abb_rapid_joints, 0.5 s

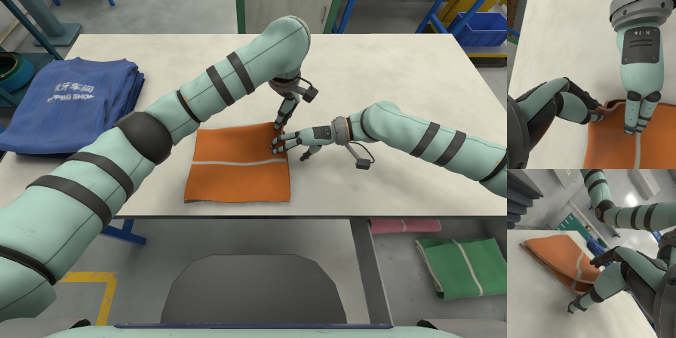R joints 49 62 -55 106 143 -46 -64, 434 -91 840, -1 50 -87, 0 87 50, 79, tips 12 -7 104, 18 82 106, 4 86 106. L joints 77 8 -44 73 94 -125 69, 499 -66 875, -37 29 -88, -69 54 47, 1, tips 14 -27 106, 20 -40 105, 7 -42 107. Torso joints 198. Base. Head 0 53. Camera 159 -1 1298, 45 0 -89, 0 -100 0
T_ROB_R: MoveAbsJ [49.4,61.6,-55.5,105.7,143.5,-45.7,-64.4], vmax, fine, tool0;
T_ROB_R: g_MoveTo 78.8;
T_ROB_R: Set_thumb [12.5,-7.3,104.0];
T_ROB_R: Set_index [17.8,82.4,106.3];
T_ROB_R: Set_middle [3.6,85.9,105.5];
T_ROB_L: MoveAbsJ [76.9,8.3,-44.2,72.6,94.4,-125.3,69.4], vmax, fine, tool0;
T_ROB_L: g_MoveTo 1.5;
T_ROB_L: Set_thumb [13.6,-26.8,106.2];
T_ROB_L: Set_index [20.2,-40.3,104.9];
T_ROB_L: Set_middle [6.6,-41.5,106.9];
Set_torso [198.3];
Set_base [0.0,0.0,0.0];
Set_head [0.1,52.6];

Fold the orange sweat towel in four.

T_ROB_R: MoveAbsJ [49.7,60.4,-56.0,104.7,142.7,-45.4,-64.3], vmax, fine, tool0;
T_ROB_R: g_MoveTo 79.0;
T_ROB_R: Set_thumb [12.4,-7.6,104.8];
T_ROB_R: Set_index [17.9,85.0,105.4];
T_ROB_L: MoveAbsJ [77.3,11.3,-44.5,77.6,97.3,-124.9,65.7], vmax, fine, tool0;
T_ROB_L: g_MoveTo 0.0;
T_ROB_L: Set_thumb [14.1,-51.5,97.0];
T_ROB_L: Set_index [16.0,-30.9,100.4];
T_ROB_L: Set_middle [4.0,-33.0,102.1];
Set_base [0.1,0.0,0.0];
